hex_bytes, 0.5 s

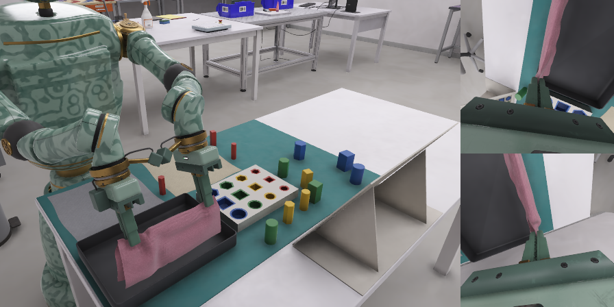R -182 466 496, 22 94 -25, 63 -33 -70, 2. L -47 465 615, 22 94 -26, -62 34 70, 2. Base. Camera 1367, 1 49 87, 100 -1 0

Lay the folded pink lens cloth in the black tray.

8077BA96E800800800FFF80483A970800800800F7D800800800
